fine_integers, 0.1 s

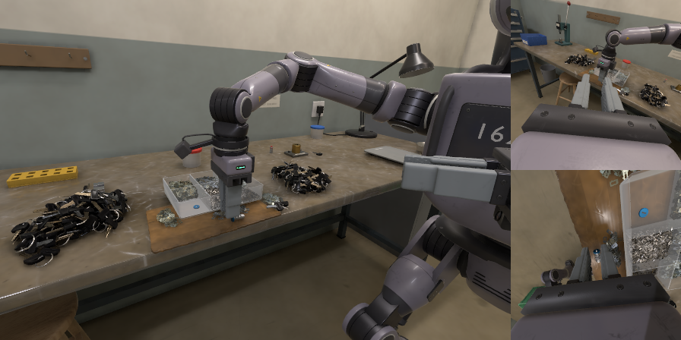R 514 -319 40, 1 -1 -100, -5 -100 1, 21. L 418 -31 205, 50 -86 -9, -87 -50 -1, 25. Camera 713 107 303, -48 -80 -35, -86 51 3
51392,-31930,3953,31265,-754,102,2102,41839,-3121,20541,16631,-9670,15293,2492

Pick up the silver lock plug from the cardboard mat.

51389,-31931,2454,31276,-763,133,2102,41838,-3128,20541,16632,-9670,15292,2492
